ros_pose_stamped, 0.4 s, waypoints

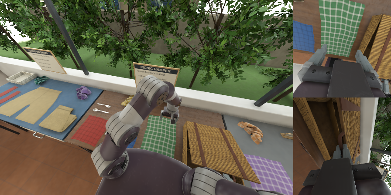R 164 -414 228, 75 -1 -66, 66 0 75, 10. L 411 -42 302, 0 0 -100, 0 -100 0, 94. Base. Head 15 48. Camera 17 18 958, 65 17 -74, 26 -97 0
right_pose: {position: {x: 0.1639, y: -0.4144, z: 0.2279}, orientation: {x: 0.646, y: 0.642, z: 0.289, w: 0.294}}
right_gripper: {position: 0.0098}
left_pose: {position: {x: 0.4114, y: -0.0418, z: 0.3023}, orientation: {x: -1.000, y: 0.000, z: 0.001, w: 0.001}}
left_gripper: {position: 0.0940}
base: {forward: 0.0000, left: 0.0000, turn_left: 0.000}
head: {pan: 0.262, tilt: 0.839}

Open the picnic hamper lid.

right_pose: {position: {x: 0.1950, y: -0.4157, z: 0.2986}, orientation: {x: 0.647, y: 0.642, z: 0.289, w: 0.293}}
right_gripper: {position: 0.0078}
left_pose: {position: {x: 0.4112, y: -0.0420, z: 0.3024}, orientation: {x: -1.000, y: 0.000, z: 0.001, w: 0.001}}
